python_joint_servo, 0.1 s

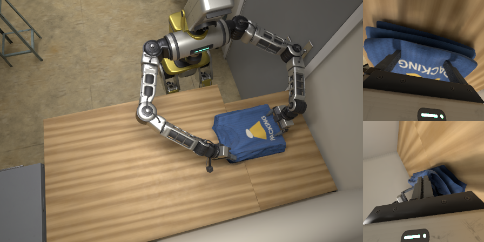R joints 83 29 -102 73 -53 23 44, 605 -12 90, 38 74 -56, -26 -50 -83, 3. L joints 78 49 -83 78 -88 83 110, 513 278 62, -2 -18 -98, 99 -13 0, 109. Torso joints 374. Base. Camera 748 -375 1223, -34 16 -93, 36 93 3
right.servo_j([1.445, 0.499, -1.778, 1.275, -0.931, 0.409, 0.771])
right.gripper.move(0.003)
left.servo_j([1.361, 0.856, -1.442, 1.355, -1.531, 1.447, 1.920])
left.gripper.move(0.109)
torso.move(0.374)
base.move(0.000, 0.000, 0.000)

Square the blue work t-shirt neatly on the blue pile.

right.servo_j([1.443, 0.501, -1.780, 1.277, -0.929, 0.405, 0.778])
right.gripper.move(0.002)
left.servo_j([1.354, 0.855, -1.446, 1.351, -1.534, 1.441, 1.917])
